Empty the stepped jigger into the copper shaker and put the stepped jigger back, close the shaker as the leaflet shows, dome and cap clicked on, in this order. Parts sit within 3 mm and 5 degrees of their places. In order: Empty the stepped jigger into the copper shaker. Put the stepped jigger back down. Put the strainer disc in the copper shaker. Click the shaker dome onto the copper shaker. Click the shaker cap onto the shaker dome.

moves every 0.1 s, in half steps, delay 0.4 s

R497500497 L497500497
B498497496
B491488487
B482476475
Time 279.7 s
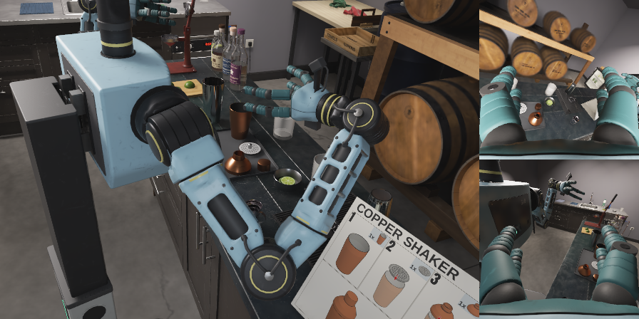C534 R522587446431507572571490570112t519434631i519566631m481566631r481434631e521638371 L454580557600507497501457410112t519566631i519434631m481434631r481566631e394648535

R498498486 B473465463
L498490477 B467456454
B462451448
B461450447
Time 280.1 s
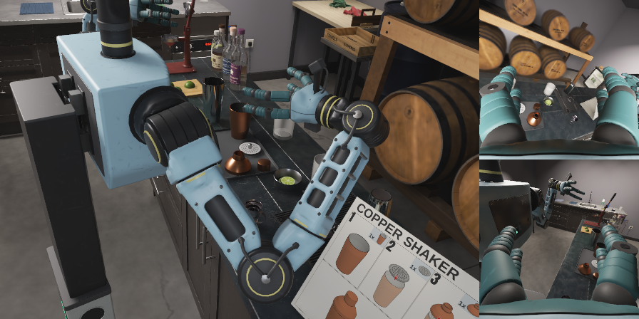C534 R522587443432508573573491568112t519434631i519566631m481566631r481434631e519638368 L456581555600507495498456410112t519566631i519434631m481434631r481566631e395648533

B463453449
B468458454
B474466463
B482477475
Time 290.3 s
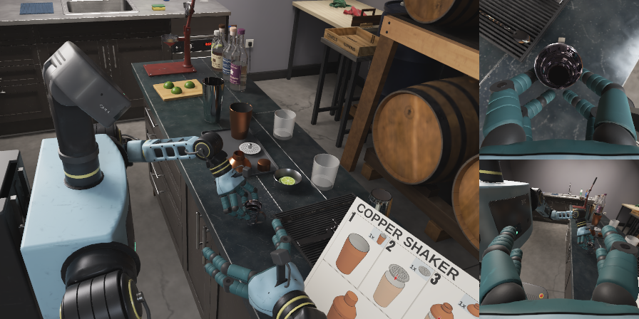C534 R511628373454507588588490547112t519434631i519566631m481566631r481434631e488679302 L518695472554577465446500416038t519526631i519472631m481487628r481513628e417675511

L498482522497484501500t500491498m500499500r500501500
L497470536494474501500i500515496m500498501r500502501
L497460550492466502500m500499501r500501501
L496452559492458502500t500490497i500517495m500501500r500499500e489494503
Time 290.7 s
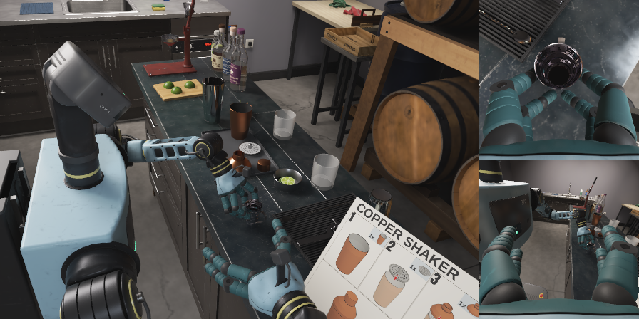C534 R511628373454507588588490547112t519434631i519566631m481566631r481434631e488679302 L518694472554577466447500415037t519526631i519473631m481489627r481511627e417675511

L497450564490454501500
L497450569490452501500
L498452572490450501500t500490498i500516496m500499500r500501500
L499454577492450502500
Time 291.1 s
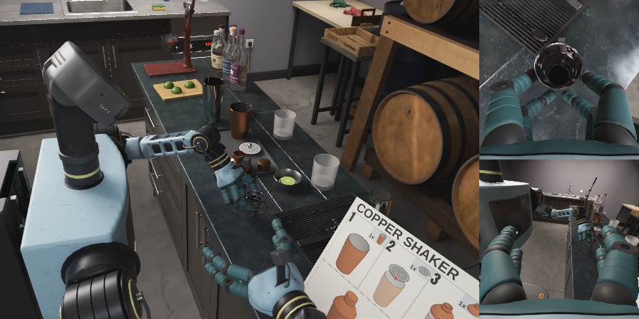C534 R511628373454507588588490547112t519434631i519566631m481566631r481434631e488679302 L518690479558576471459497409037t519526631i519473631m481488628r481512628e416674512

L499458582492450502500i500517496m500501500r500499500
L498460586492450502500t500489498
L499466589489452503500i500517495e510494506
L498468593490452501500
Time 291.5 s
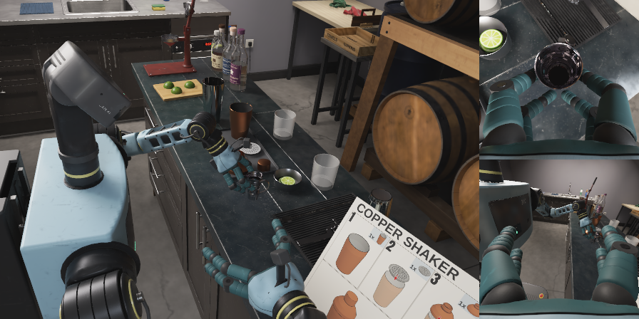C534 R511628373454507588588490547112t519434631i519566631m481566631r481434631e488679302 L518682490564575483485491402037t519526631i519473631m481489628r481511628e414673512

L499472596490452501500t500490498i500516496m500498500r500502500
L498474598492450502500t500491498i500514497m500497501r500503501
L500474599492450502500t500492498i500513497m500496501r500504501
L500474599492450502500t500493498i500512497m500496501r500504501
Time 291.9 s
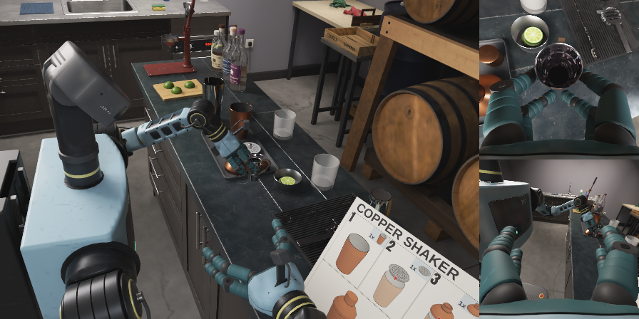C534 R511628373454507588588490547112t519434631i519566631m481566631r481434631e488679302 L518676505566575497512485402037t519526631i519473631m481490628r481510628e415671513

L500474599492450502500e525476516
L501474600492450502500t500491498i500514496m500501500r500499500e527474517
L501474600492450502500t500489498i500518495m500505499r500495499e532472517
L501474600492450502500t500487497i500521494m500507498r500493498e533468518
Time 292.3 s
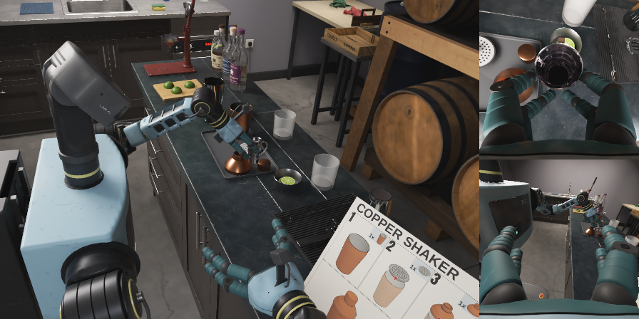C534 R511628373454507588588490547112t519434631i519566631m481566631r481434631e488679302 L518672521564576510539480410038t519526631i519472631m481487628r481513628e417669515

L501472600492450502500e539466517
L503472601492452502500t500489497i500518495m500502499r500498499
L504472599492452502500t500491498i500516496m500497501r500503501
L504474599492452502500t500492498i500513497m500494502r500506502
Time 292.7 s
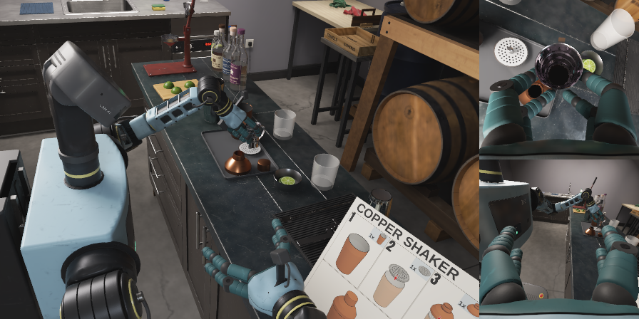C534 R511628373454507588588490547112t519434631i519566631m481566631r481434631e488679302 L518668538558578523562476425037t519526631i519473631m481488628r481512628e421665518

L504474599492450502500t500493498i500512497m500493502r500507502
L506472600493450500500t500493499
L505472598493452500500m500498500r500502500
L507474591494456501500t500490498i500517496m500503499r500497499
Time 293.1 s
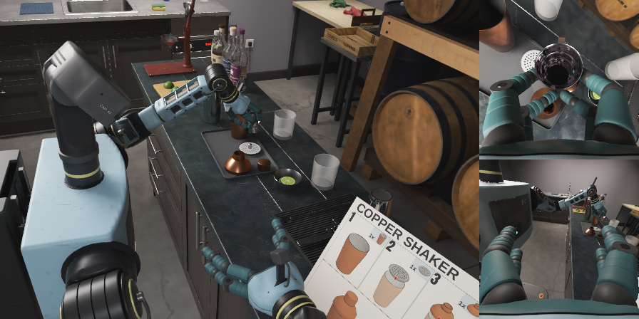C534 R511628373454507589588490547112t519434631i519566631m481566631r481434631e488679302 L519664554549581533580473446037t519526631i519473631m481490627r481510627e427660520

L504478576494462501500t500488497i500518495m500506498r500494498
L504482557497470501500
L501486536500480500500t500489497i500517495m500503499r500497499e529470499
Lt500490498i500516496m500499501r500501501
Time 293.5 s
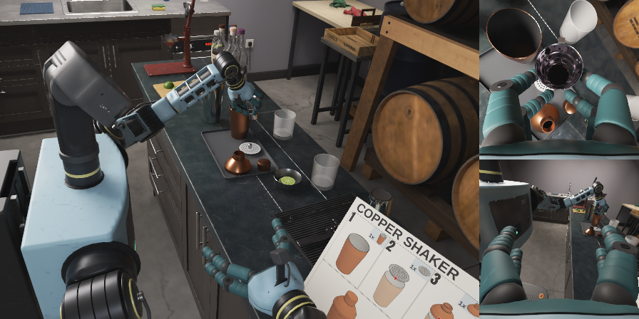C534 R511628373454507589588490547112t519434631i519566631m481566631r481434631e488679302 L520660571538583540592471472038t519527632i519473631m481485629r481515629e437654521

L499494506t500491498i500514496m500497501r500503501
Lt500492499i500513497m500496502r500504502
Lt500493498i500512497m500496501r500504501
L498498499i500511497m500496501r500504501
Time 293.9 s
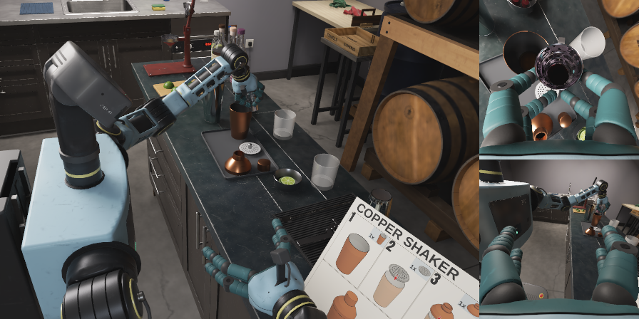C534 R511628373454507588588490547112t519434631i519566631m481566631r481434631e488679302 L520658581531585543595472488037t519526631i519473631m481490627r481510627e447648520

hold
L498500499498498496500t500492498i500513497m500499500r500501500
L500504500493496493500t500489497i500518495m500505498r500495498
L503510502488490485500t500488497i500521494m500508497r500492497
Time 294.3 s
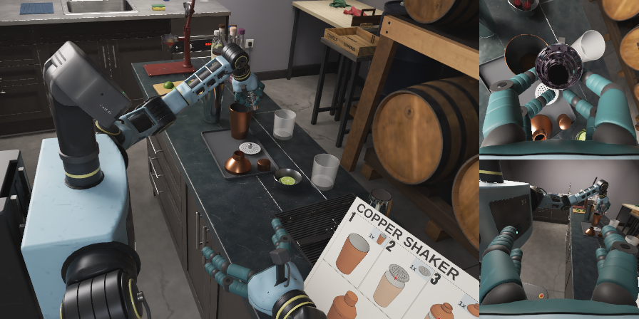C534 R511628373454507588588490547112t519434631i519566631m481566631r481434631e488679302 L520657581531584544595472488038t519526632i519473631m481486629r481514629e447647521

L506516501482488479500m500508497r500492497
L508518503478484472500t500488497
L508518505475482468500t500489497i500519494m500501500r500499500
L507514507475480465500i500517495m500498501r500502501
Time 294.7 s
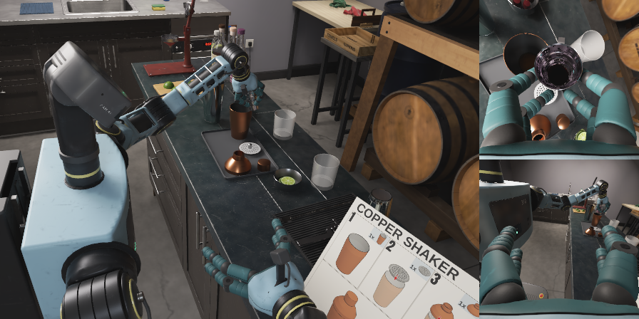C534 R511628373454507588588490547112t519434631i519566631m481566631r481434631e488679302 L521658582532585542595469490037t519526631i519472631m481486628r481514628e446647521

L507508507475480465500t500491498i500516496m500496502r500504502
L505504508476480464500i500515496m500496502r500504502
L503500507476480464500t500492498m500496501r500504501
L500496507478480460500
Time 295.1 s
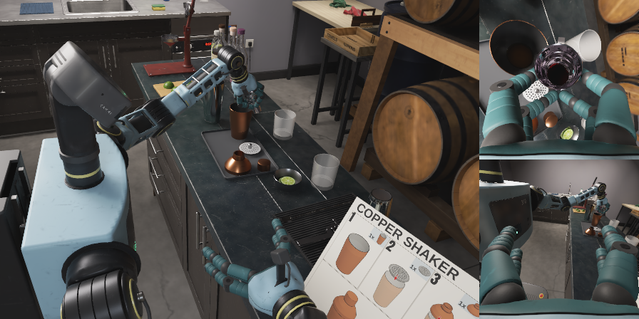C534 R511628373454507588588490547112t519434631i519566631m481566631r481434631e488679302 L523661582541584535589455503037t519526631i519473631m481492626r481508626e446649521

L500494507478480460500i500514496
L499492509479480461500t500491498i500516496m500501500r500499500e485530493
L497490508480482460500t500489498i500519495m500504499r500496499e491534492
L497490508483482463500t500488497i500521494m500505498r500495498e487534490
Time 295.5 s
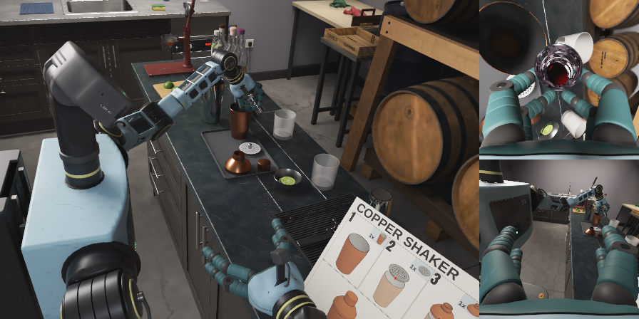C534 R511628373454507588588490547112t519434631i519566631m481566631r481434631e488679302 L524662584554579529577440520037t519526631i519473631m481488628r481512628e444651520

L496490507485482464500i500520494
L496490507488484467500t500489497i500518495m500501500r500499500
L494490506488484467500t500490498i500516496m500498501r500502501
L494490506488484467500t500491498i500515496m500496502r500504502
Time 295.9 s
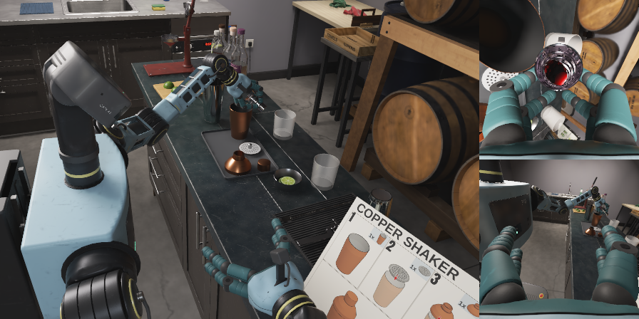C534 R511628373454507588588490547112t519434631i519566631m481566631r481434631e488679302 L525661585568568527559427535037t519526631i519473631m481489628r481511628e441656520

L494490506488484467500t500492498
L491490506491484466500i500514496m500496501r500504501
L491490506491484466500i500513497
L490490505493484465500
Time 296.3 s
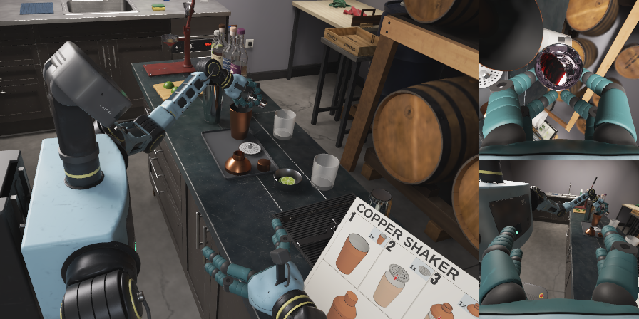C534 R511628373454507588588490547112t519434631i519566631m481566631r481434631e488679302 L524659587577557529541421546037t519526631i519473631m481490627r481510627e438661518

L490490505493486465500t500491498i500516496m500502500r500498500
L491490504493486465500t500489498i500519495m500504499r500496499
L490492505493484465500t500488497i500520494m500505498r500494498
L491492504493484465500t500489497i500519494r500497498e512540465
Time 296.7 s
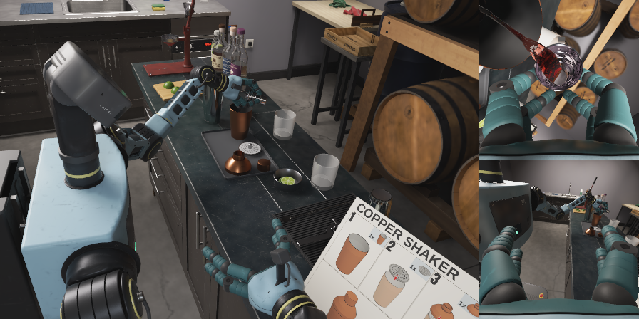C534 R511628373454507588588490547112t519434631i519566631m481566631r481434631e488679302 L524658588584543533521418554038t519526631i519473631m481486628r481514628e436667516

L489494503494484464500t500490498i500517496m500500499r500500499
L489492503496484465500t500491498i500515496m500497501r500503501
L489492503497486467500t500492499i500514497m500496502r500504502
L491494504498488473500r500504502
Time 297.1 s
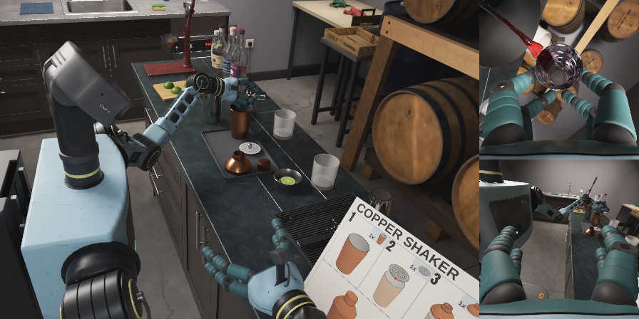C534 R511628373454507588588490547112t519434631i519566631m481566631r481434631e488679302 L522656590588528539500418558037t519526631i519473631m481490627r481510627e436674512

L492494502498490480500t500492498r500502501
L494496501499494487500
Li500513497m500498500r500502500
Lt500493498i500512497
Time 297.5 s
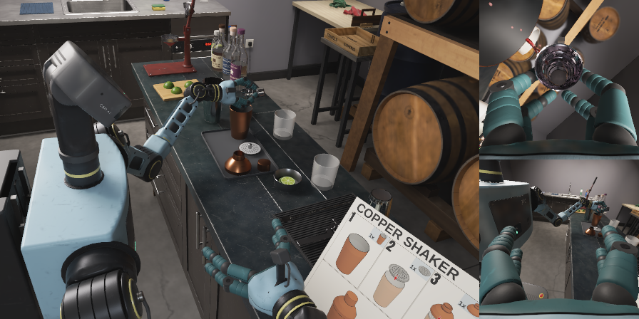C534 R511628373454507588588490547112t519434631i519566631m481566631r481434631e488679302 L521655591588512546480422559038t519526631i519473631m481488628r481512628e438680506

Li500513497
Lt500491498i500516496m500502499r500498499
Lt500489497i500519494m500505498r500494498
Lt500488497i500521494m500507498r500493498
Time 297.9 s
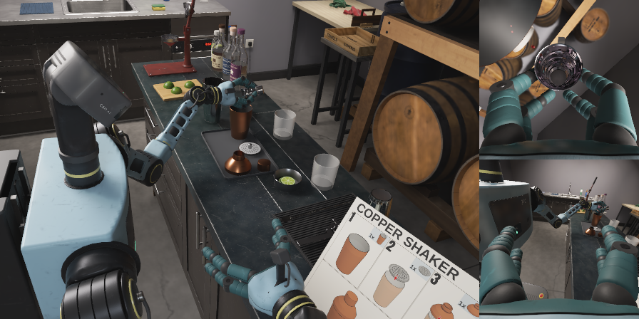C534 R511628373454507588588490547112t519434631i519566631m481566631r481434631e488679302 L520654591587506549472424559038t519526631i519472631m481486629r481514629e439682503

hold
Li500520494m500503499r500498499
Lt500489497i500518495m500499500r500501500
Lt500490498i500516496m500497501r500503501
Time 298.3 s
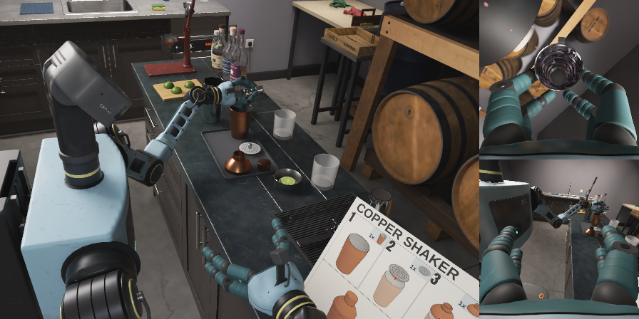C534 R511628373454507588588490547112t519434631i519566631m481566631r481434631e488679302 L520654591587506549472424559037t519526631i519473631m481488628r481512628e439682503

Lt500491498i500515496m500496502r500504502
L498498496m500496502r500504502
L499496494t500492498i500514496
hold
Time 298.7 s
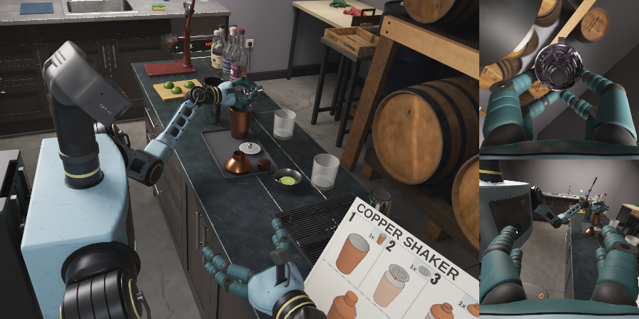C534 R511628373454507588588490547112t519434631i519566631m481566631r481434631e488679302 L520654591587506549472424559037t519526631i519473631m481491627r481509627e439682503

hold
L498498499t500491498i500515496
L498498499i500516496m500501499r500499499
Lt500490498
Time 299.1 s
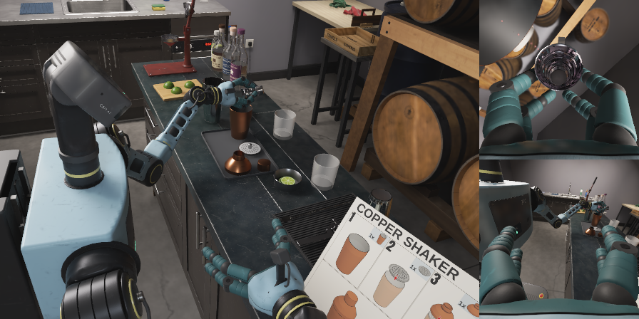C534 R511628373454507588588490547112t519434631i519566631m481566631r481434631e488679302 L520654591587506549472424559037t519526631i519473631m481487628r481513628e439682503

hold
Lm500501500r500499500
hold
Li500517496m500501500r500499500
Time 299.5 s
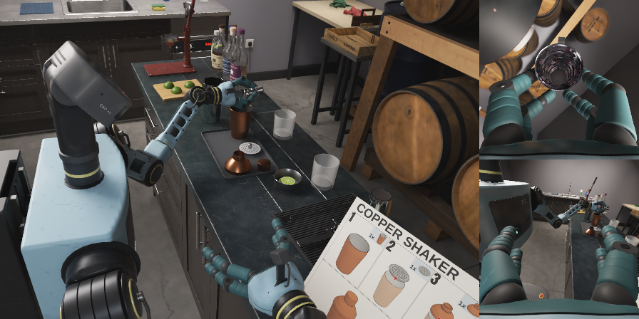C534 R511628373454507588588490547112t519434631i519566631m481566631r481434631e488679302 L520654591587506549472424559037t519526631i519473631m481487628r481513628e439682503

L499498497501500503500
L499498497502502508500i500516496m500499500
L503498495502508515500t500491498i500515496r500501500
L506498494503512525500m500498500r500502500
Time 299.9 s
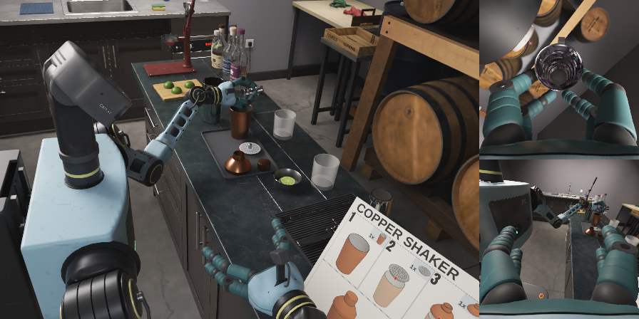C534 R511628373454507588588490547112t519434631i519566631m481566631r481434631e488679302 L520654591587506549472424559037t519526631i519473631m481488628r481512628e439682503

L506500490505516534500i500514497r500502501
L507500485508520540500
L506504468515524536500t500490498i500516496m500501500r500499500
L502508447524528526500i500518495m500503500r500497499
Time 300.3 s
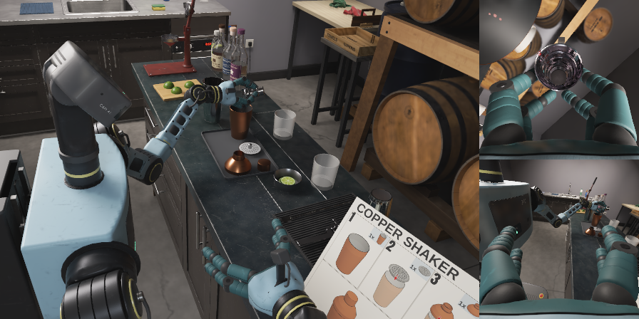C534 R511628373454507588588490547112t519434631i519566631m481566631r481434631e488679302 L521654590588510547478422559037t519526631i519473631m481488628r481512628e438682504

L499512426532532517500
L495512414536534511500i500517495m500501499r500498499e470532476
L496512408538534507500t500491498i500516496m500499500r500501500
L495512405538536503500t500492499i500514497m500497501r500503501
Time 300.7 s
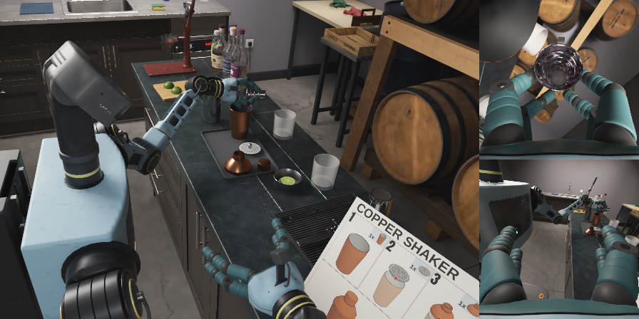C534 R511628373454507588588490547112t519434631i519566631m481566631r481434631e488679302 L522655587589526538500417556037t519526631i519472631m481487628r481513628e436676510

L497512406538536503500i500513497m500496501r500504501
L494514407538536503500
L494514407538536503500t500492498
L494512407538536503500t500493498i500512497
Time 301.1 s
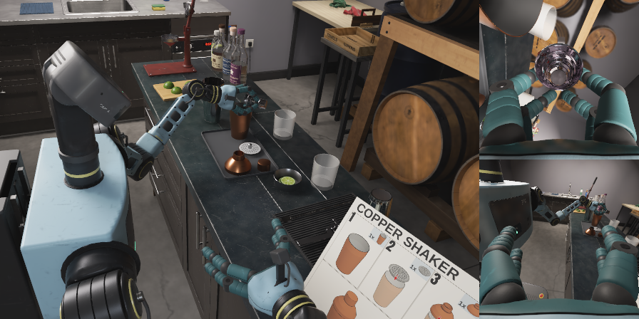C534 R511628373454507588588490547112t519434631i519566631m481566631r481434631e488679302 L522658574593526527515408537037t519526631i519473631m481489627r481511628e431680507

L495512405538536503500
L496512408538536503500t500492498i500513497e478516479
L496512408538536503500t500491498i500516496m500502500r500498500e481514481
L497512411538536503500t500490497i500517495m500504499r500496499e482512484
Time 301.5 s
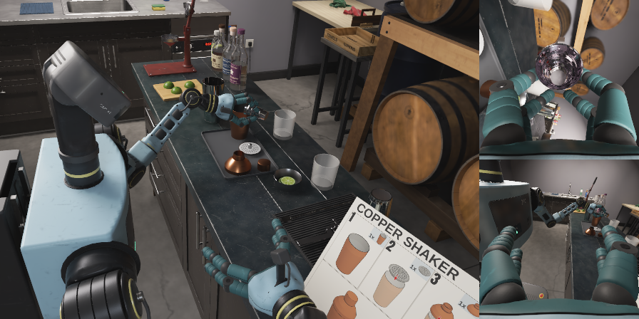C534 R511628373454507588588490547112t519434631i519566631m481566631r481434631e488679302 L522660559596523514522403513038t519526632i519473631m481485628r481514628e425685502

L496514412538536503500e481508488
L496514415538536503500e482504491
L495514417538536503500t500491498i500516496m500501500r500499500e483502494
L496514420538536503500e485500498
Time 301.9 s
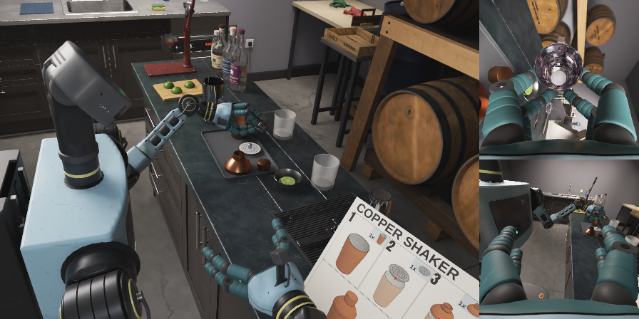C534 R511628373454507588588490547112t519434631i519566631m481566631r481434631e488679302 L522662544597524500524404487038t519526631i519473631m481486628r481514628e421688499

L497514422537536504500i500515496m500499500r500501500e486498500
L497514425537536504500
L497510441531528503500m500498500r500502500
L497506463521518501500i500514497
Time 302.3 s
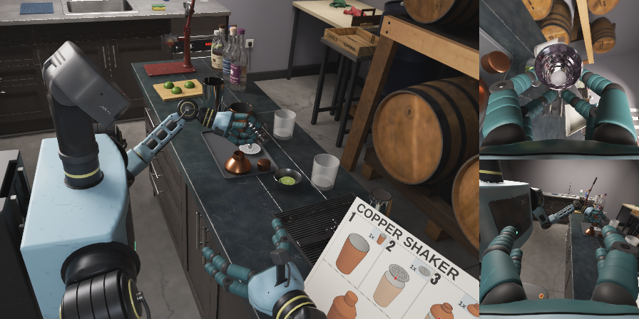C534 R511628373454507588588490547112t519434631i519566631m481566631r481434631e488679302 L521665530595528487521410463037t519526631i519473631m481489628r481511628e417689497

Li500515496m500499500
Lt500490498i500517496m500502500r500498500
Lt500489498i500519495m500504499r500497499
Lt500488497i500520494r500496499
